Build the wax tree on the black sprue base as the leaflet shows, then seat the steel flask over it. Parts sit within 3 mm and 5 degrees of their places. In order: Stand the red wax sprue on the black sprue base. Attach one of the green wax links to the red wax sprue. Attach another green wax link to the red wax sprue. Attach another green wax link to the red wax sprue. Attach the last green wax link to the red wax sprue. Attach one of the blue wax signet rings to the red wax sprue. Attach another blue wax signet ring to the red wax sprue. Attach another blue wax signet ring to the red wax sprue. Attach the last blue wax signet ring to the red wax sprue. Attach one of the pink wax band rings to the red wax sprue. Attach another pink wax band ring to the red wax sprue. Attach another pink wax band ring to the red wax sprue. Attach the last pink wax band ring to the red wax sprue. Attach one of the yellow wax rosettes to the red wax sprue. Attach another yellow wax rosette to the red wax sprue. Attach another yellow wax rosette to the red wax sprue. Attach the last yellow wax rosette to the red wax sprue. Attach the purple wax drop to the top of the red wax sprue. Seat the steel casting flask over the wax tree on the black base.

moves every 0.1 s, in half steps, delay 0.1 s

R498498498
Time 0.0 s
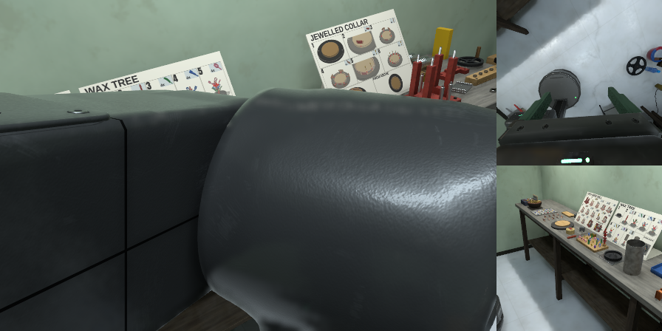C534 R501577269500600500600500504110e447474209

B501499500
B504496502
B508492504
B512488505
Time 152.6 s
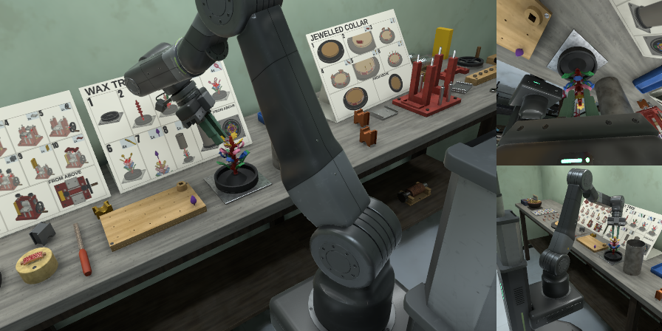C534 R468612454548587489526498597017e491519395

R503500499
hold
hold
R501498498500500500510
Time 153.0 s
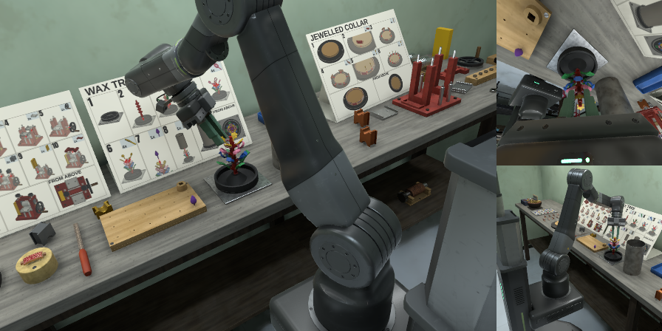C534 R468612454548587489526498597017e490519395

R501498498500500500508
hold
R503500499
R501496498
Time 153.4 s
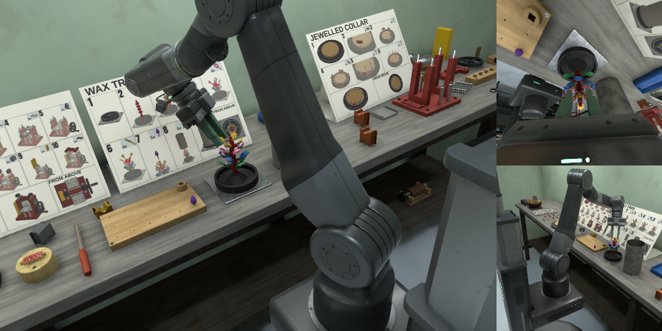C534 R468612454548587489526498597025e490519395

R490484502
R479474502
R471480487502508505500
R466494465504518511500
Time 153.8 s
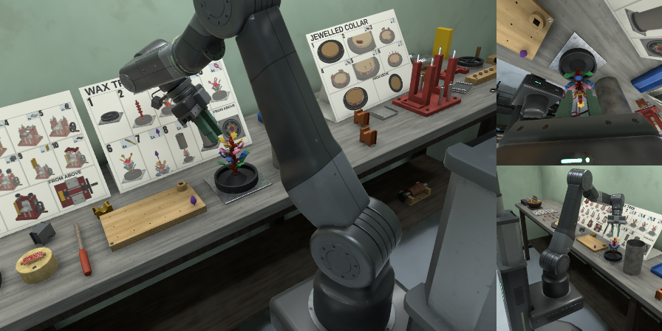C534 R465609454548587489526498596025e490520395

R462510443506532520500
R461522432512544527500
R463526426516552532500
R463528426518554532500
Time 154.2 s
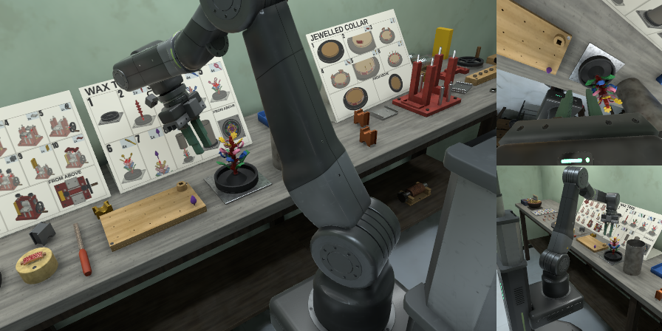C534 R457612442530594485551497586025e493517390

R465532432520552529500
R468536439522548525500
R479540455520540520500
R488544473515532516500
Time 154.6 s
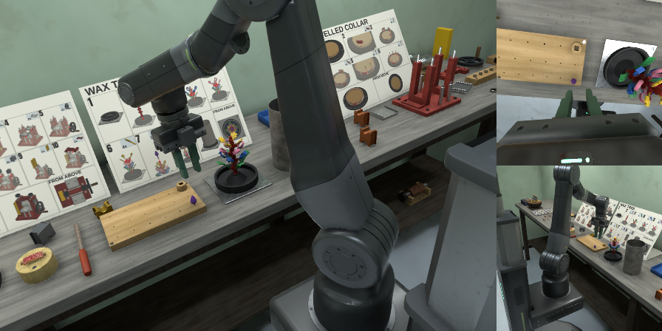C534 R449619428507600493579499562025e501512379

R496548489511522509500
R499542497508514506500
R501526498
R503508499
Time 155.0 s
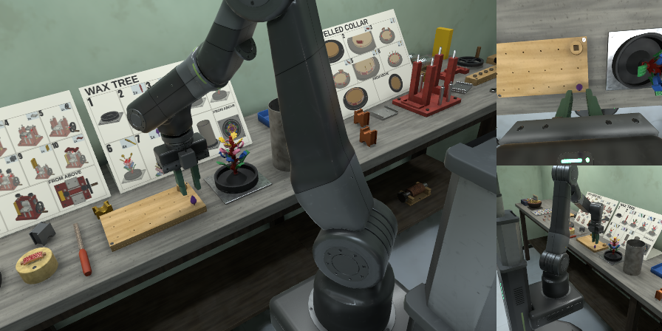C534 R448629426500600500587500549025e501511377

hold
hold
R500516500500502500500
R502532501
R502536501
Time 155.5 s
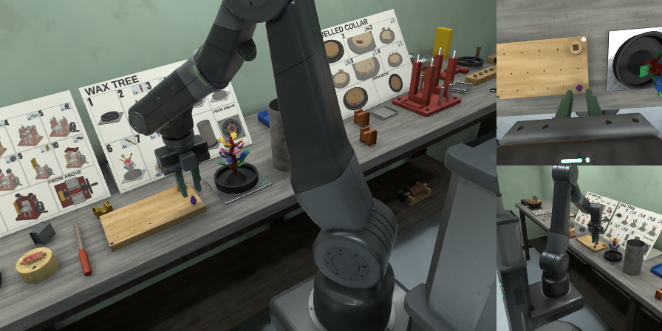C534 R448630426500600500587500549025e500512378

R502528501
R500518500
R500506500499500502475
hold
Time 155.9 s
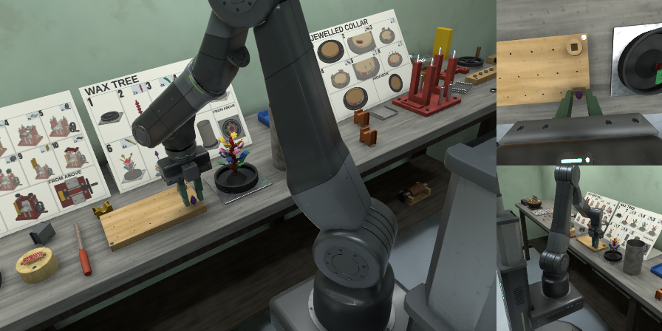C534 R448637426500600500587500549025e496513380

R503498499
hold
hold
hold
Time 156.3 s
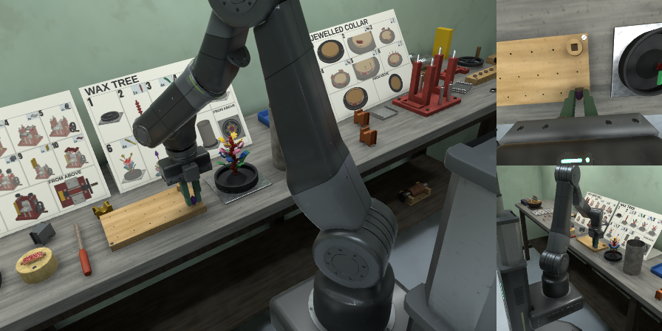C534 R448637426499600500587501549014e496513380

R503494499
R503478499
R504460502
R516444514
R532436530
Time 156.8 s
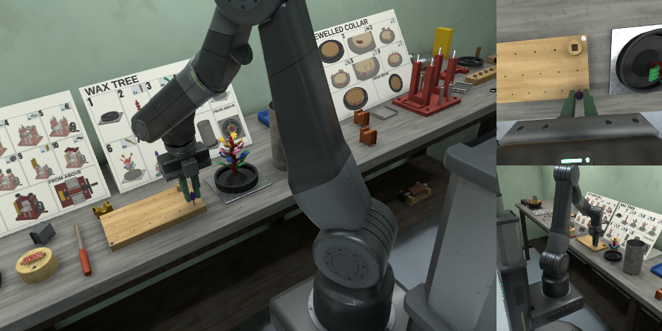C534 R448632426499600500587501549014e499512379

R550422549
R562412561501500498500
R568408568
R569410571
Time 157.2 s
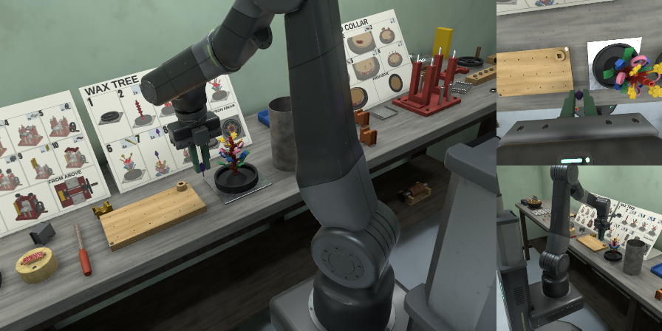C534 R458616436499600500587501549014e510509376

R566418567
R558434557
R538474537
R520508518
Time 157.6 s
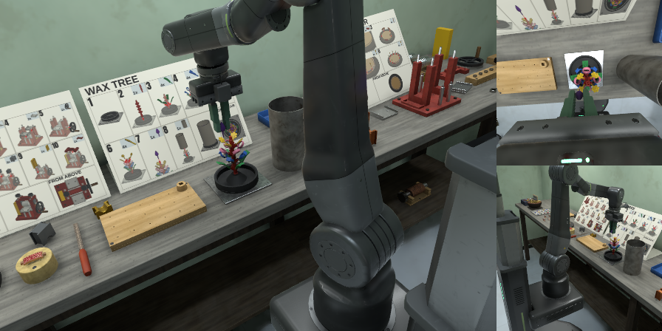C534 R471599449499600500587501549014e517508376

R507516508
hold
hold
hold
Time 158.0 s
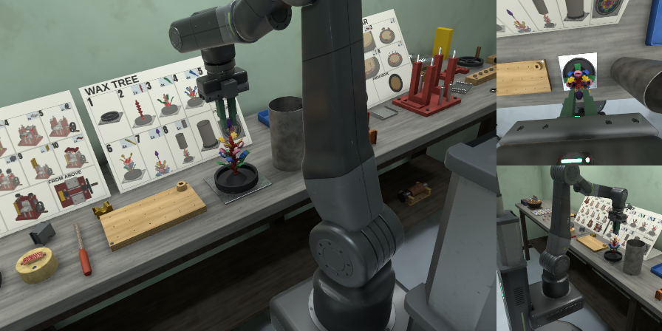C534 R474601452500600500587500549014e516508377

R499504497498500499500
R499508497
R501508498498500499500
R501508498
R501508498
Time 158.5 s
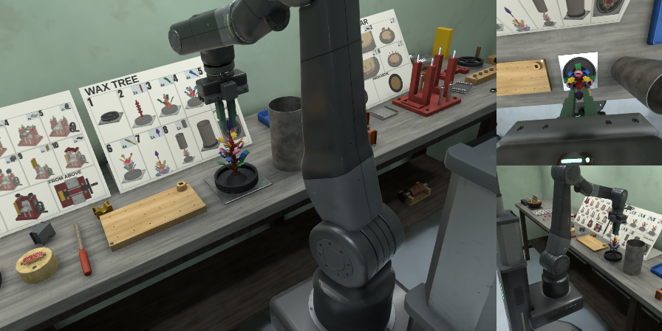C534 R474602452501600499587500549014e515509378

R500510500
R503508499
R503508499
R501504498
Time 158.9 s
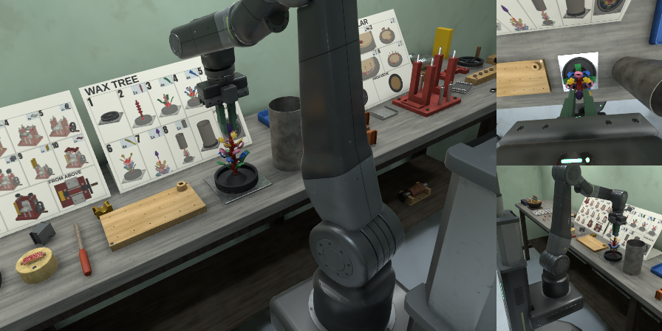C534 R474604452501600499587500549014e515509379

hold
hold
hold
R500500500499500502510
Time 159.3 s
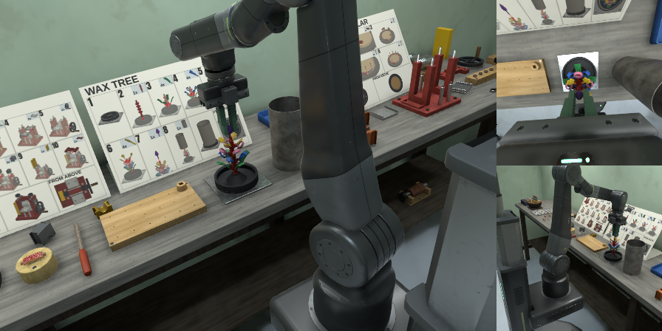C534 R474605452501600499587500549014e515509379

hold
R503500499500500500500
hold
R501498498
